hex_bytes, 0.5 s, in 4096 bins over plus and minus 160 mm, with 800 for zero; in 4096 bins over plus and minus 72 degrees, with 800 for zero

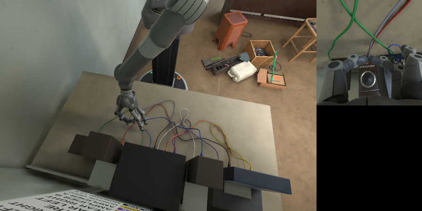R -172 792 278, -5 81 -58, 96 -12 -24, 4, tips 0 -17 158, 30 95 176, 0 11 161, -30 95 176. Base. Camera 863, 0 90 43, 100 0 0

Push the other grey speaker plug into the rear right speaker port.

6DC7835A27CA806810FFA800800800800800800800800800800800800800800800
